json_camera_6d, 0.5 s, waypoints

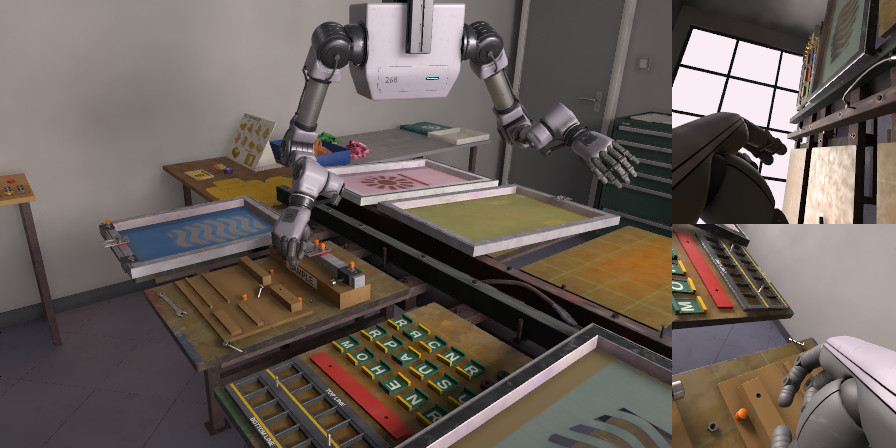R -98 97 1308, 1 93 36, -43 33 -84, 7, tips 15 31 108, 22 62 109, 5 43 75, -11 40 66, -27 38 59. L 702 -110 1333, 62 79 1, 13 -11 99, 96, tips 15 12 123, 26 -105 124, 5 -106 125, -16 -106 122, -40 -102 103. Base. Camera 668, 0 -93 -36
{"right": {"position": [-0.098, 0.097, 1.308], "rotation": [0.902, 0.148, -0.405, -0.431, 0.331, -0.839], "gripper": 0.007, "thumb": [0.015, 0.031, 0.108], "index": [0.022, 0.062, 0.109], "middle": [0.005, 0.043, 0.075], "ring": [-0.011, 0.040, 0.066], "little": [-0.027, 0.038, 0.059]}, "left": {"position": [0.702, -0.110, 1.333], "rotation": [-0.776, 0.607, 0.172, 0.132, -0.111, 0.985], "gripper": 0.096, "thumb": [0.015, 0.012, 0.123], "index": [0.026, -0.105, 0.124], "middle": [0.005, -0.106, 0.125], "ring": [-0.016, -0.106, 0.122], "little": [-0.040, -0.102, 0.103]}, "base": [0.000, 0.000, 0.000]}

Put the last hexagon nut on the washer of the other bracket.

{"right": {"position": [-0.083, 0.121, 1.308], "rotation": [0.994, -0.048, 0.103, 0.113, 0.363, -0.925], "gripper": 0.007, "thumb": [0.015, 0.030, 0.108], "index": [0.022, 0.063, 0.109], "middle": [0.005, 0.043, 0.075], "ring": [-0.011, 0.040, 0.065], "little": [-0.027, 0.038, 0.059]}, "left": {"position": [0.702, -0.110, 1.333], "rotation": [-0.776, 0.607, 0.172, 0.132, -0.111, 0.985], "gripper": 0.096, "thumb": [0.015, 0.012, 0.123], "index": [0.026, -0.105, 0.124], "middle": [0.005, -0.106, 0.125], "ring": [-0.016, -0.106, 0.122], "little": [-0.040, -0.102, 0.103]}, "base": [0.000, 0.000, 0.000]}
